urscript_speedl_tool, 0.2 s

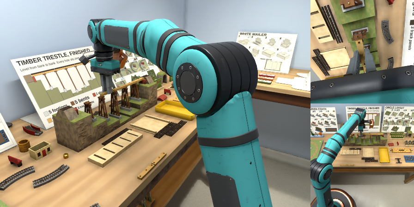R -191 298 865, 0 100 0, -84 0 54, 13. Base. Camera 445, 0 38 92, 100 1 0

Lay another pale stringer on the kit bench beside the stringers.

speedl(in_tool([0.000, 0.000, -0.038, 0.00, 0.00, 0.00]), a=5)
rq_move(235)
set_base([0.000, 0.000, 0.00])
